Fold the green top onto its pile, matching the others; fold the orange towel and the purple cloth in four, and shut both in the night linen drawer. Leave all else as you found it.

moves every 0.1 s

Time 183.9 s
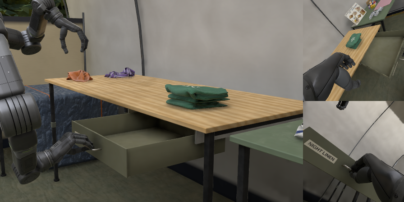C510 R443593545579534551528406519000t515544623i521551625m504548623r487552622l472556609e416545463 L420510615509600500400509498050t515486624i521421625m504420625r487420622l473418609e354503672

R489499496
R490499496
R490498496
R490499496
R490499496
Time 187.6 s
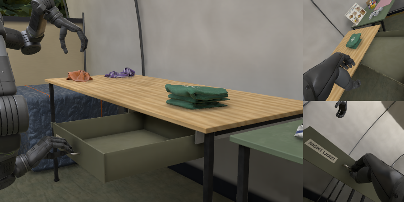C510 R428593535579534550527406520000t515545623i521551625m505548623r487551622l472555609e411545458 L420510614509600500400509498050t515486624i521421625m504420625r487420622l473418609e354503672

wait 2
Rt506537476i499478488
Rt504528483i499484492m500495497r501496498l501498499
Rt501509495i501496498m500499499r500499499l500499500
Rt499497499i501503501m500501500r500501500l500501500
Rt499496499i501504501m500502500r500501500l500501500
Rt499496500i501504501m500503501r500502500l500502500
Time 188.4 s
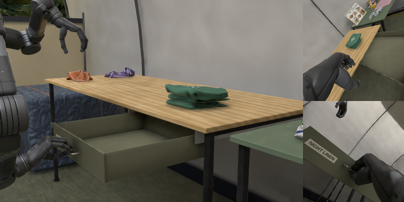C510 R428593535580534550527406521000t515542622i521554626m504549623r487552622l472557609e411545458 L420510614509600500400509498050t515486624i521421625m504420625r487420622l473418609e354503672

Rt499496500i500503500m500504501r500503500l500503500
Rt499494501i500505500m500507501r500507500l500506500
Rt500489501i499510500m500512501r500511500l499510500
Rt500485501i500514500m500515501r501511500l500511500
Rm500513501r500511500l500509500
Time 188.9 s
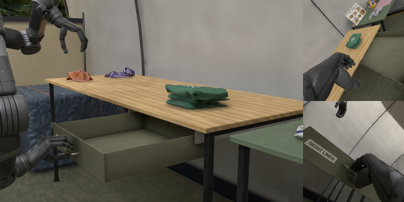C510 R428593535579534550527406520020t514529623i521566626m504563625r487564621l472567609e411545458 L420510614509600500400509498050t515486624i521421625m504420625r487420622l473418609e354503672

Rt500493501r500507500l501506500
Ri500501500
Rt501500501l500501500
hold
Ri499499500
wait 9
R492497497502500501500t500495500i500505500m500505500r500505500l500505500
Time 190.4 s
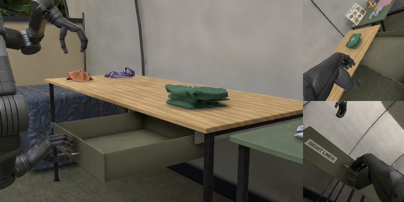C510 R428593535579534551527406520032t515523625i521570626m504570626r487571621l472573610e411545458 L420510614509600500400509498050t515486624i521421625m504420625r487420622l473418609e354503672

R485494494503499502500t500491500i500509500m500509500r500509500l500509500
R482493492e491497492
R486493492e488497490
R487494492
R488492492
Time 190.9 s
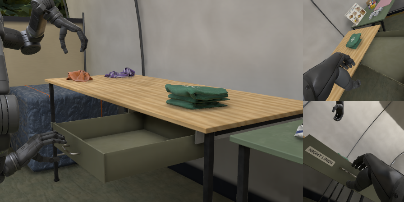C510 R421590531578534552529406518050t515514625i521579626m504579626r487580621l472582610e407543454 L420510614509600500400509498050t515486624i521421625m504420625r487420622l473418609e354503672

R494483494499500502500
R501474495498499504500
R505469496498498504500
R505468496498498504500
R505467495498498504500
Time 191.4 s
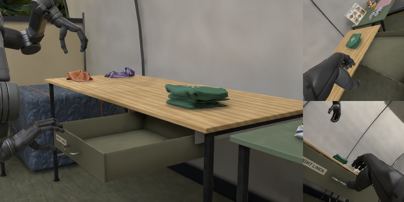C510 R421578528575540552534408521050t515514625i521579626m504579626r487580621l472582610e411533447 L420510614509600501400509498050t515486624i521421625m504420625r487420622l473418609e354503672

R505467496498498505500
R509468502496497506500
R513469509495496507500
R516468512494496507500
R515468512494496508500
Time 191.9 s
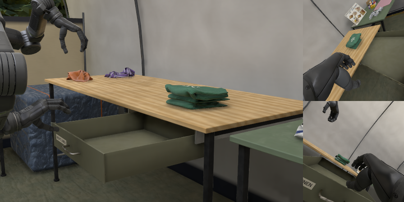C510 R426563530567552552543415530050t515514625i521579626m504579626r487580621l472582610e419516442 L420510614509600501400509498050t515486624i521421625m504420625r487420622l473418609e354503672

R515469512493496508500
R512475510495496506500
R507486506497497503500
hold
hold
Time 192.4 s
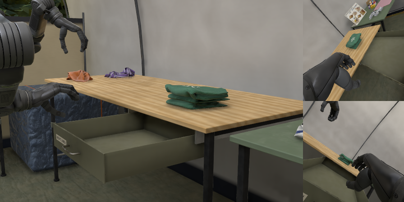C510 R430553533559562551548422540050t515514625i521579626m504579626r487580621l472582610e423502440 L420510614509600501400509498050t515486624i521421625m504420625r487420622l473418609e354503672

hold
hold
R499499501
hold
R499500501
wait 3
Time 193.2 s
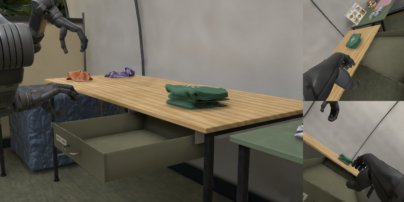C510 R430554533559562552548422539050t515514625i521579626m504579626r487580621l472582610e423503440 L420510614509600501400509498050t515486624i521421625m504420625r487420622l473418609e354503672

R503499504
hold
R502499503
hold
hold
hold
